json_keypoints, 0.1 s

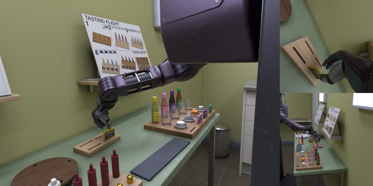R 523 62 930, 19 -38 -91, 89 46 0, 23, tips 13 22 105, 20 57 106, 5 57 105, -8 34 56, -18 33 50. Base. Camera -141 263 1178, 86 -47 -18, -49 -87 -4
{"arm": {"points": [499.6, 107.9, 1038.8, 503.7, 52.7, 930.2, 541.6, 72.1, 930.2], "thumb": [13.0, 21.5, 104.7], "index": [20.2, 56.8, 105.8], "middle": [5.1, 56.6, 105.4], "ring": [-8.5, 33.6, 55.6], "little": [-18.1, 32.8, 49.7]}, "base": [0.0, 0.0, 0.000]}

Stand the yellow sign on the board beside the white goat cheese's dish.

{"arm": {"points": [502.1, 101.3, 1026.2, 505.7, 47.0, 917.1, 544.0, 66.6, 917.1], "thumb": [13.0, 21.6, 104.7], "middle": [5.1, 56.5, 105.4], "ring": [-8.5, 33.6, 55.8], "little": [-17.6, 32.8, 49.1]}, "base": [0.1, -0.1, 0.000]}
